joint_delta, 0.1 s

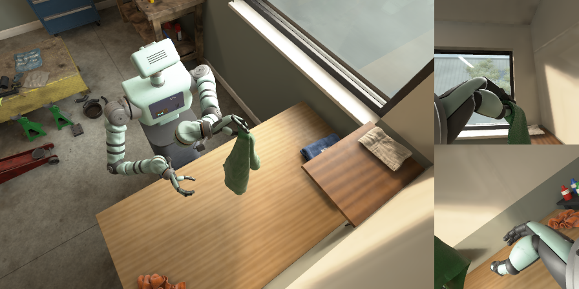R joints 23 31 -28 126 10 -57 140, 504 -82 287, 53 84 -14, 84 -53 0, 46, tips 13 10 104, 18 69 105, 3 69 106. L joints 105 2 -18 52 -7 -149 141, 558 121 682, 67 65 -36, 32 -69 -64, 0, tips 13 -32 105, 19 -43 106, 4 -43 106. Torso joints 300. Base. Camera 855 -188 1342, -40 27 -88, 51 86 3

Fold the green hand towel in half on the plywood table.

R533556454502475491592500t500500500i500500500 L500500500499500500501500t502476489i497515493m500508495 B500500500
